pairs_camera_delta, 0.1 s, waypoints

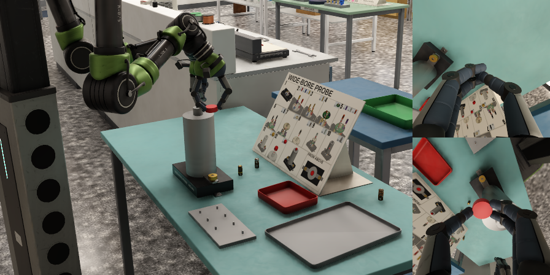R 16 -95 1670, 5 94 34, -100 4 6, 28, tips 0 -22 144, 12 23 146, -12 22 146. L -18 -137 1979, 5 94 34, 41 -33 85, 0, tips 0 -2 141, 12 0 144, -12 2 144. Base. Camera 1511, -5 -94 -34

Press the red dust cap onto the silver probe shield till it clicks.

R: position x=-41 y=-27 z=+39 rotation rx=+0.1 ry=-2.5 rz=-0.4 grip=-14 thumb thumb_x=+0 thumb_y=+19 thumb_z=-7 index index_x=+0 index_y=-16 index_z=-5 middle middle_x=+0 middle_y=-17 middle_z=-5 | L: position x=+1 y=+0 z=+0 thumb thumb_x=+0 thumb_y=-20 thumb_z=-15 index index_x=+0 index_y=+18 index_z=-11 middle middle_x=+0 middle_y=+18 middle_z=-11 | base forward=+0 left=+0 turn_left=+0.0
